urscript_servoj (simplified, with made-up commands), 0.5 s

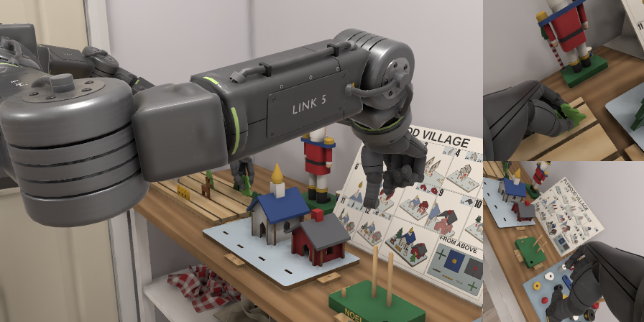R joints 65 82 -59 98 100 -63 -22, 501 -400 1047, 0 0 -100, 83 56 0, 24, tips 13 14 91, 14 65 91, 5 36 62, -9 34 55, -18 33 50. L joints 81 54 -116 77 58 -19 68, 616 341 834, 9 -25 -96, -98 -20 -4, 1, tips 13 -33 105, 19 -47 105, 5 -46 106, -8 -34 49, -18 -34 45. Torso joints 744. Base. Camera 114 -908 1280, 35 90 -27, 93 -38 -4
right: servoj([1.1429, 1.4282, -1.0253, 1.7080, 1.7509, -1.0928, -0.3763])
right: rq_move(178)
right: set_thumb([0.013, 0.014, 0.091])
right: set_index([0.014, 0.065, 0.091])
right: set_middle([0.005, 0.036, 0.062])
right: set_ring([-0.009, 0.034, 0.055])
right: set_little([-0.018, 0.033, 0.050])
left: servoj([1.4080, 0.9495, -2.0222, 1.3361, 1.0054, -0.3250, 1.1938])
left: rq_move(251)
left: set_thumb([0.013, -0.033, 0.105])
left: set_index([0.019, -0.047, 0.105])
left: set_middle([0.005, -0.046, 0.106])
left: set_ring([-0.008, -0.034, 0.049])
left: set_little([-0.018, -0.034, 0.045])
set_torso([0.744])
set_base([0.000, 0.000, 0.0000])

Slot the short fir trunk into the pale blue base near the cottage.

right: rq_move(177)
right: set_thumb([0.013, 0.013, 0.091])
right: set_middle([0.005, 0.037, 0.062])
right: set_little([-0.018, 0.033, 0.049])
left: servoj([1.4202, 0.9571, -2.0217, 1.3527, 1.0107, -0.3368, 1.1898])
left: rq_move(255)
left: set_thumb([0.015, -0.047, 0.099])
left: set_index([0.019, -0.040, 0.103])
left: set_middle([0.005, -0.038, 0.102])
left: set_ring([-0.008, -0.036, 0.047])
left: set_little([-0.018, -0.036, 0.043])
set_base([0.000, 0.000, -0.0002])
